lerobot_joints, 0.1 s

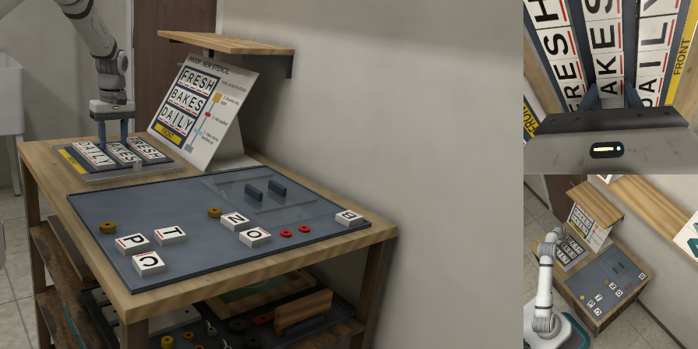R joints -43 57 74 0 48 135, 541 449 37, 0 0 -100, -100 3 0, 47. Torso joints 546. Base. Camera 72 -747 434, 61 71 -35, 78 -62 9
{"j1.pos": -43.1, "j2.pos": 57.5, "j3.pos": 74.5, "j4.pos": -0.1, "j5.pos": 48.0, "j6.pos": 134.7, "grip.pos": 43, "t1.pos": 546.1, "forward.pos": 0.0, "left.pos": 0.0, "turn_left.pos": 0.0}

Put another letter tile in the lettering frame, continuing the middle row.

{"j1.pos": -43.0, "j2.pos": 57.3, "j3.pos": 75.1, "j4.pos": -0.1, "j5.pos": 47.6, "j6.pos": 134.6, "grip.pos": 35, "t1.pos": 546.1, "forward.pos": 0.0, "left.pos": 0.0, "turn_left.pos": 0.0}
